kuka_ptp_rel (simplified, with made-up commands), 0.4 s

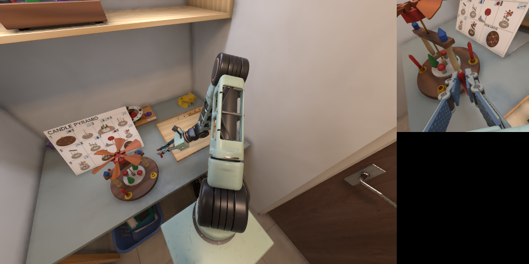R joints 40 54 15 120 -105 -50 12, 473 50 140, 35 80 -50, 91 -40 -1, 12. Torso joints 435. Base. Camera -13 93 790, 57 -35 -74, -53 -85 0

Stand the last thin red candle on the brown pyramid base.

PTP_REL {A1 -6.95, A2 1.90, A3 0.92, A4 1.20, A5 -5.67, A6 1.07, A7 -2.01}
GRIP(8.9)
